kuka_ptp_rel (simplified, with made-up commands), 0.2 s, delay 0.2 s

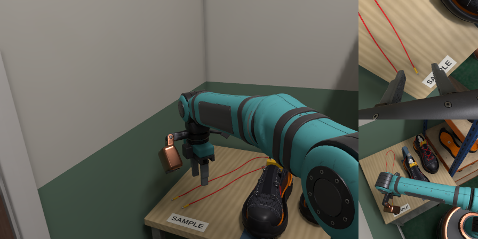R joints -56 7 95 0 78 -95, 433 554 106, 0 0 -100, -49 -87 0, 50. Camera -238 77 615, 73 58 -36, 61 -79 -7

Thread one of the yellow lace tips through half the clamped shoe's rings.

PTP_REL {A1 -0.22, A2 0.30, A3 0.07, A4 0.10, A5 -0.34, A6 -1.31}
